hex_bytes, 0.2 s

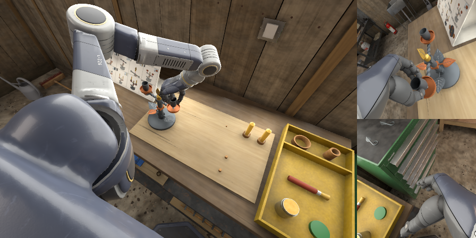R 474 485 -150, -2 72 69, 88 34 -33, 96, tips 15 -12 123, 21 106 124, 4 106 125, -13 107 122, -28 104 102. L -21 482 479, 0 100 0, 96 0 -27, 23, tips 15 -28 124, 23 -65 125, 6 -65 125, -10 -43 56, -22 -42 51. Base. Head 41 51. Camera 689, 0 78 62, 100 0 0

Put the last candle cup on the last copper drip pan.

8008008008008008000008008008008008008008008008008008008008008008007FA7FD845800800800EAC800800800800800800800800800800800800800800800800800800800800
